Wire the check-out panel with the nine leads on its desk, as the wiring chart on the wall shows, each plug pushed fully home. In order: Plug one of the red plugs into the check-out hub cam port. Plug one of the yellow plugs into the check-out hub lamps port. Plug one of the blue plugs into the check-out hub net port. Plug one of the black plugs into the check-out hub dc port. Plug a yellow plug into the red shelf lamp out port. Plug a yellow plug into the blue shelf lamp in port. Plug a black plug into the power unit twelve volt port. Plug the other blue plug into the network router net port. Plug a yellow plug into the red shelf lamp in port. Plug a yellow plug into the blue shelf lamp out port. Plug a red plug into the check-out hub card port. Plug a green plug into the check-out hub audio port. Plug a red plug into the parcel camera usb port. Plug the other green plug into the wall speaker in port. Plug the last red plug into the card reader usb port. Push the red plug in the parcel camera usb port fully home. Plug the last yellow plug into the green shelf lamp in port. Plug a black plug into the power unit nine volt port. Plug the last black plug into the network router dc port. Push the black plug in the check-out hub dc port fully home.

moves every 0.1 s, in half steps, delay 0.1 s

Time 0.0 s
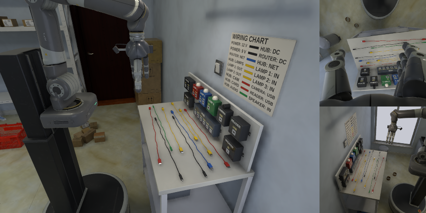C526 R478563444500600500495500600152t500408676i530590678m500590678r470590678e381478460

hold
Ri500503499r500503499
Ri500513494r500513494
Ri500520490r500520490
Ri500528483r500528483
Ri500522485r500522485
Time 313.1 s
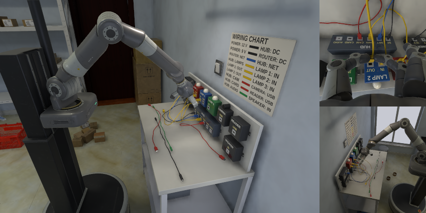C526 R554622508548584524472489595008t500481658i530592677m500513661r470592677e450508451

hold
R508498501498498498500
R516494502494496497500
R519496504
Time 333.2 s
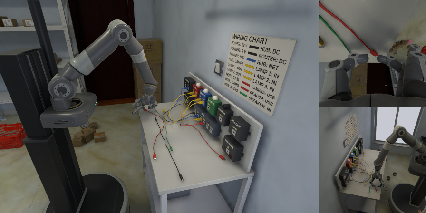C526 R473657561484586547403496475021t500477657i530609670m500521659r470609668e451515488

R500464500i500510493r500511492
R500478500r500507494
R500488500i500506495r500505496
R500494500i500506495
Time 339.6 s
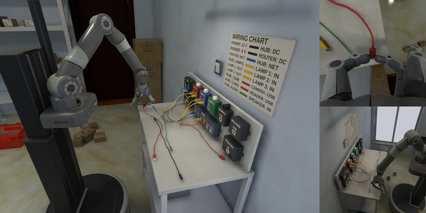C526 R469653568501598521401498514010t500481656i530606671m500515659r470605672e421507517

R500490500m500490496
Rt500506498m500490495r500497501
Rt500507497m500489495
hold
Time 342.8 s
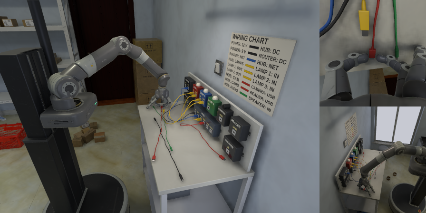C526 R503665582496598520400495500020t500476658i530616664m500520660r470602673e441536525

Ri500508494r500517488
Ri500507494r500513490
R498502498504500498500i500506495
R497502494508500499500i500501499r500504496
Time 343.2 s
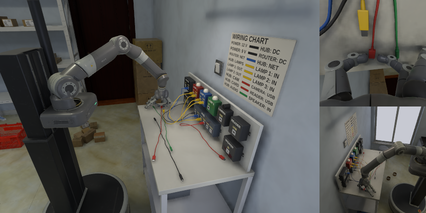C526 R503666582498598521400498500022t500476657i530625656m500521660r470621660e440536526

R499502492512500501500i500499501r500502498
R499502490514500500500t500500501i500498502r500502498
R499502492514500500500m500501500
R499502492514500502500
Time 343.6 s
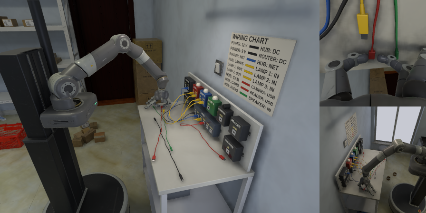C526 R503665581498595530400498499021t500477657i530626656m500521660r470622659e443533521

R499502490514500502500
R499502490512502501500r500503497
R499502490512500501500i500498501
R499502492514500502500t500499501m500499500
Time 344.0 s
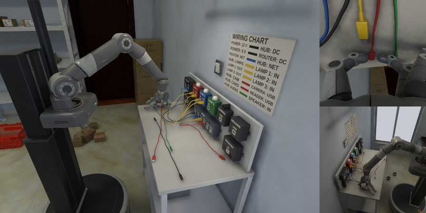C526 R502665580497592539400497500022t500477658i530626656m500522660r470622659e448531515

R499504490514500502500t500499501i500499500
R499504490514500500500i500498502
R499504492512500499500i500498502
R499504494508500499500
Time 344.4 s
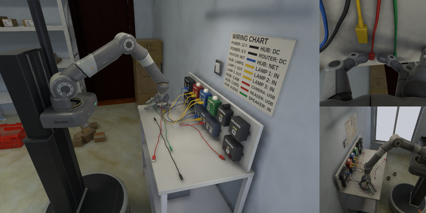C526 R503665579496588548400496500021t500477658i530626655m500521660r470622659e453530507

R498508496
R498510498t500499501
Ri500497503
hold
Ri500496504
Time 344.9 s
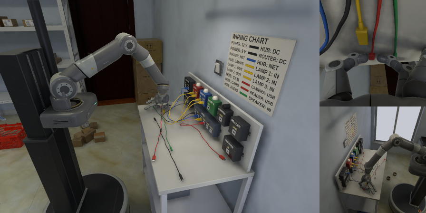C526 R503665579496587550400495500021t500477658i530627655m500521660r470622659e455530504

Rt500498501
Ri500495505
R498498498
R498484498i500495505
R498468500i500495504
R498456500t500501500i500499501
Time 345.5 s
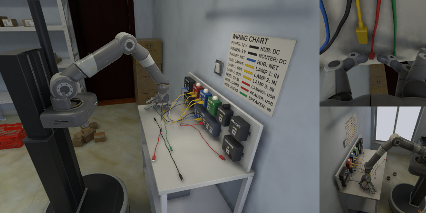C526 R502664578496587549400495500023t500475658i530623658m500521660r470622659e454529504

R500450500t500501499i500503497
R500454500
R500466500
R500478500i500504496
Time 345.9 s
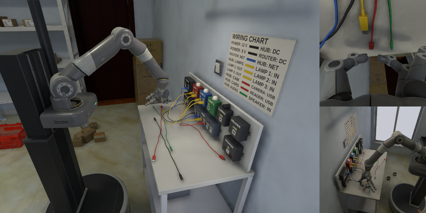C526 R502654578497587550400496500022t500476658i530622660m500521660r470622659e450522503

R500486500
R500492500
hold
hold
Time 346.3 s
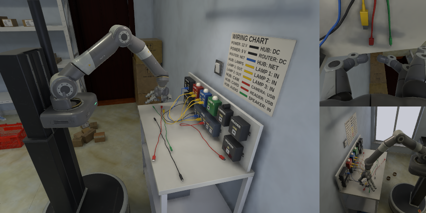C526 R502650578496587550400496500022t500476658i530621660m500521660r470622659e448520503

R500504500496502500500
R500510502492504501500
R501516506486508500500
R501522506480512500500
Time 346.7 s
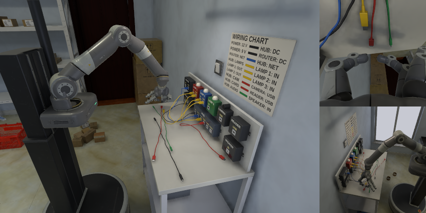C526 R502651578497588547400495501022t500476658i530621660m500521660r470622659e447521505

R499526506476514501500
R501532506474514499500
R503528508476514499500e471530558
R501524506480512498500
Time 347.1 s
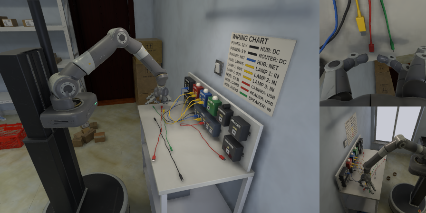C526 R503657579500595532401496512022t500476658i530622660m500521660r470622659e441525518

R500524502486508498500
R500528502492504499500
R500526500
R500520500
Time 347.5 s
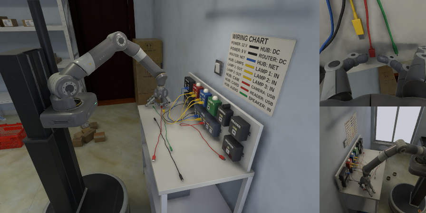C526 R503663580502598521402498519022t500476658i530622660m500521660r470622659e438531525

R500512500
R500508500i500506495
hold
Ri500505495
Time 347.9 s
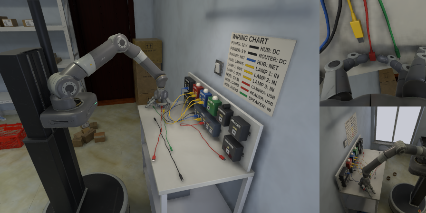C526 R503666580502598521402498519022t500476657i530624658m500521660r470622659e439533526

Ri500499500m500501500
Rt500500501i500498502
Rt500503501m500496500r500503498
Rt500504501
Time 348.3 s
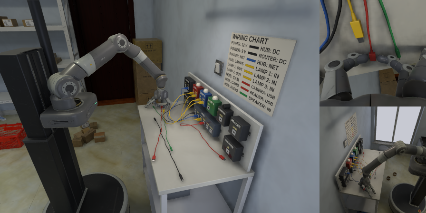C526 R503666580502598521402498519021t500477657i530626656m500521660r470622659e439533526

Rt500504501
Rt500503501m500496501
Rt500498500m500500501
Rt500503498i500497503m500491496r500497503
Rt500509495i500493506m500483490r500493506
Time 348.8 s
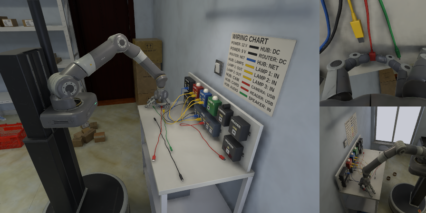C526 R503666580502598521402498519014t500480658i530625656m500517660r470624657e438533526

Rt500513492i500493506m500478486r500493506
R498502500t500513493i500492507m500480487r500492506
R500494500t500515493m500479488r500492506
R500484500i500493506r500492506
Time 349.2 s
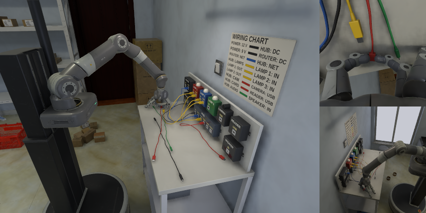C526 R503666580501598521402497519010t500481656i530623658m500514659r470617663e439533526

R500474498t500513494i500490508m500480489r500492505
R500466500t500509495i500490507m500484491r500492505
R500454500t500505497i500490507m500489494r500492505
R500450498i500494504r500492505
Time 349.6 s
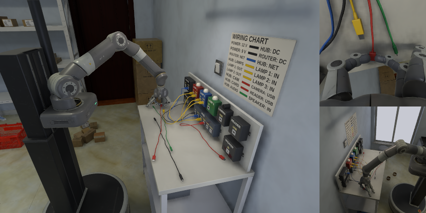C526 R503661580502598521402498519010t500482657i530613667m500515660r470607670e437530525

R500458498i500495503r500492504
R500472500t500506497r500496502
R500486502
Ri500498501m500490495r500497501
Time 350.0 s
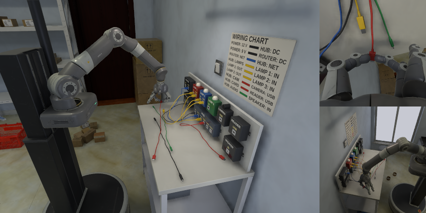C526 R503652580502598521402498519010t500482657i530605672m500515660r470598675e434525524

hold
Ri500498501
Ri500508495r500509495
Ri500514491r500514492
Ri500514491r500514492
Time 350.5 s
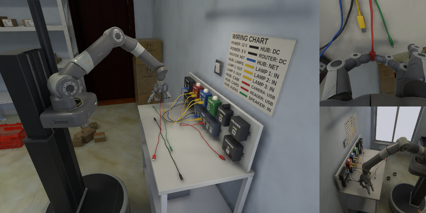C526 R503651580502598521402498519010t500481658i530604673m500515660r470597675e434524524

Ri500510492r500514491
Rr500513491
Ri500505496r500512491
Rr500510492
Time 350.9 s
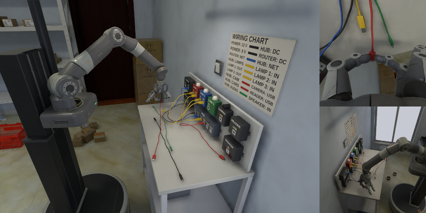C526 R503651580502598521402498519010t500481658i530615665m500515660r470615664e434524524

Rr500507494
hold
hold
R496498484502504500500
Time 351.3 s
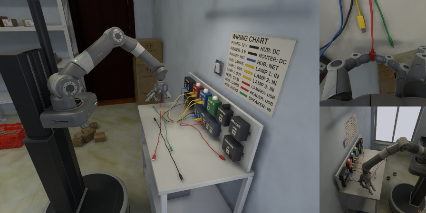C526 R503651580502598521402498519010t500481658i530621661m500515660r470625656e434524524

R492496467504508498500
R487494445505512495500e492456467
R481492428505516495500e490446455
R477490410507518493500
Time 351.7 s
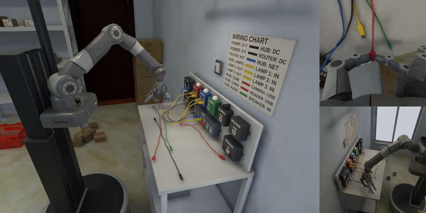C526 R501651573505597524403499524010t500481658i530621660m500514660r470626656e433519520

R472490401509522493500
R471490397509522493500
R474490398507522493500
R475492410507520495500
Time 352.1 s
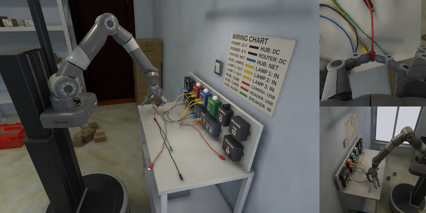C526 R496649556514595528407502537010t500481658i530621660m500514660r470626656e431505505

R478494422508516497500e509468422
R484496433506514497500e510476430
R488498453504510498500e507486445
R490498471502506498500e507492459
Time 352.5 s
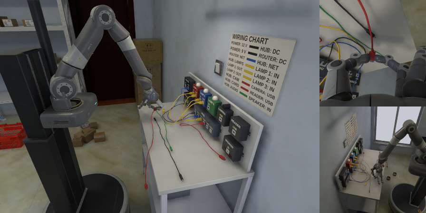C526 R491647535523592531414504552010t500481658i530621660m500514660r470626656e432498488

R493500479502504500500e510496463
R495498478502504500500e513498456
R491498477502504500500e506496465
R491498479502504500500e493492491
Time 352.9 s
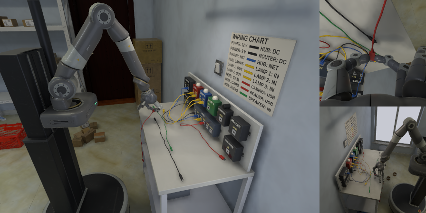C526 R490647529525592531417504555010t500481658i530621660m500514660r470626656e434497478

R494500481504504498500e485492510
R496500480504504498500e484492516
R495498472502506496500e482490516
R498494448502514496500
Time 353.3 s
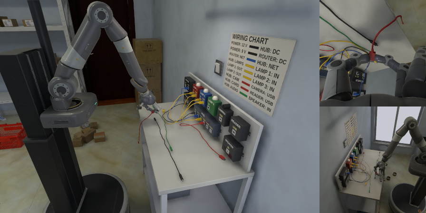C526 R488646525527591532419503558010t500481658i530621660m500514660r470626656e432495478

R504494417503522496500
R525496408501524494500
R552498415496524497500
R567500423490526499500
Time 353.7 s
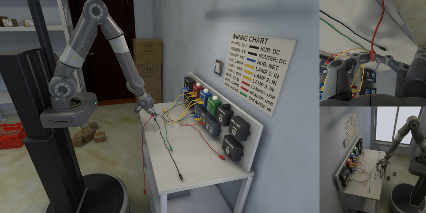C526 R490645509535589530428506569010t500481658i530621660m500514660r470626656e428493479

R573500425490526499500
R574498427490524499500
R574498429490524499500
R568500443492522501500
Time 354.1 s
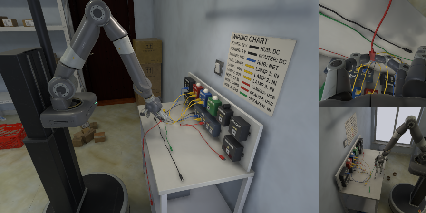C526 R505645492540590516442511581010t500481658i530621660m500514660r470626656e433495473

R558502463496516502500
R555502469498514502500
R562504476498514504500e534530450
R574508493503514510500e546544444
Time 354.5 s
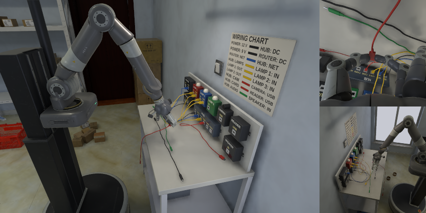C526 R519646482540591508454513588010t500481658i530621660m500514660r470626656e441499461

R581512506506514515500
R592514509510516519500
R600516514512516519500e568586462
R601518516510516519500
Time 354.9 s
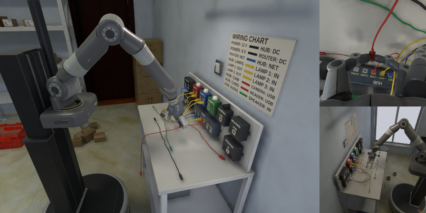C526 R537648482530595507463505593010t500481658i530621660m500514660r470626656e453512448

R593518517510514517500
R580516514507510509500
R565514508502506504500
R545512509
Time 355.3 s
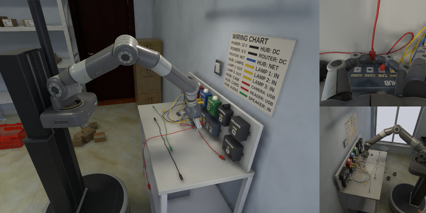C526 R557653485519598511473494596010t500481658i530621660m500514660r470626656e466532447

R529510509
R516504502
R510502501
hold
